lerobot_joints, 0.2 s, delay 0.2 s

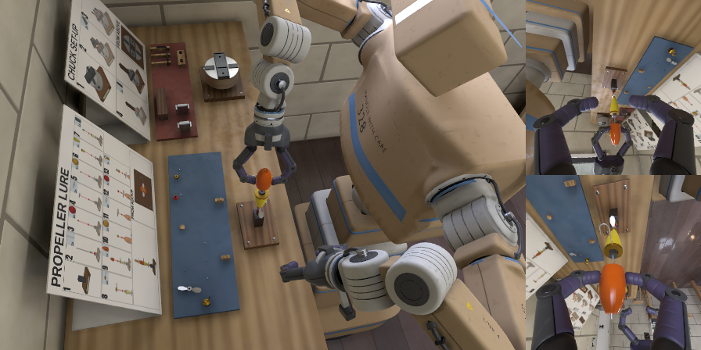R joints 118 6 -90 98 -61 17 23, 363 58 209, 9 46 -89, -98 19 0, 29, tips 0 -24 129, 0 22 130. L joints 127 67 -93 131 -70 32 2, 317 240 216, 12 -48 -87, 97 25 0, 40, tips 0 29 130, 0 -28 131. Torso joints 444. Base. Camera 507 486 944, -17 -52 -84, -98 20 8
{"right_j1.pos": 117.7, "right_j2.pos": 6.3, "right_j3.pos": -89.6, "right_j4.pos": 97.7, "right_j5.pos": -61.3, "right_j6.pos": 16.9, "right_j7.pos": 22.9, "right_grip.pos": 23, "right_thumb_x.pos": 0.0, "right_thumb_y.pos": -23.6, "right_thumb_z.pos": 129.1, "right_index_x.pos": 0.0, "right_index_y.pos": 21.5, "right_index_z.pos": 130.1, "left_j1.pos": 126.8, "left_j2.pos": 67.2, "left_j3.pos": -92.6, "left_j4.pos": 131.2, "left_j5.pos": -70.0, "left_j6.pos": 32.5, "left_j7.pos": 2.1, "left_grip.pos": 32, "left_thumb_x.pos": 0.0, "left_thumb_y.pos": 28.7, "left_thumb_z.pos": 130.4, "left_index_x.pos": 0.0, "left_index_y.pos": -28.0, "left_index_z.pos": 130.6, "t1.pos": 444.4, "forward.pos": 0.0, "left.pos": 0.0, "turn_left.pos": 0.0}

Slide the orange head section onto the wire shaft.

{"right_j1.pos": 113.9, "right_j2.pos": 6.9, "right_j3.pos": -91.9, "right_j4.pos": 97.6, "right_j5.pos": -58.6, "right_j6.pos": 16.1, "right_j7.pos": 15.7, "right_grip.pos": 11, "right_thumb_x.pos": 0.0, "right_thumb_y.pos": -16.5, "right_thumb_z.pos": 126.1, "right_index_x.pos": 0.0, "right_index_y.pos": 10.7, "right_index_z.pos": 125.2, "left_j1.pos": 126.8, "left_j2.pos": 67.3, "left_j3.pos": -92.6, "left_j4.pos": 131.2, "left_j5.pos": -70.0, "left_j6.pos": 32.5, "left_j7.pos": 2.1, "left_grip.pos": 32, "left_thumb_x.pos": 0.0, "left_thumb_y.pos": 28.1, "left_thumb_z.pos": 130.3, "left_index_x.pos": 0.0, "left_index_y.pos": -27.2, "left_index_z.pos": 130.5, "t1.pos": 444.4, "forward.pos": 0.0, "left.pos": 0.0, "turn_left.pos": 0.0}
